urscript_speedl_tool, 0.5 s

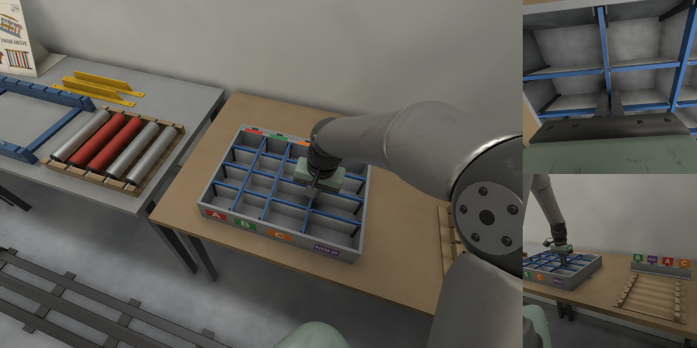R 136 579 358, 0 100 1, -94 0 33, 4. Base. Camera 635, 0 80 60, 100 0 0

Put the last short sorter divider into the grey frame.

speedl(in_tool([0.000, 0.000, -0.019, 0.00, 0.00, -0.01]), a=5)
rq_move(175)
set_base([0.000, 0.000, 0.000])
